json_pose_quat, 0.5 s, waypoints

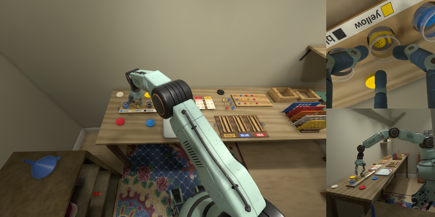R 639 314 85, 19 9 -98, 84 50 21, 37, tips 0 -27 147, 23 14 146, -23 13 147. Base. Camera 48 202 734, 61 -7 -79, -12 -99 0
{"arm": {"position": [0.639, 0.314, 0.085], "rotation": [0.061, 0.493, 0.863, 0.089], "gripper": 0.037, "thumb": [0.000, -0.027, 0.147], "index": [0.023, 0.014, 0.146], "middle": [-0.023, 0.013, 0.147]}, "base": [0.000, 0.000, 0.000]}

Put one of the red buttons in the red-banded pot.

{"arm": {"position": [0.530, 0.167, 0.087], "rotation": [0.036, 0.410, 0.910, 0.052], "gripper": 0.038, "index": [0.023, 0.013, 0.146]}}
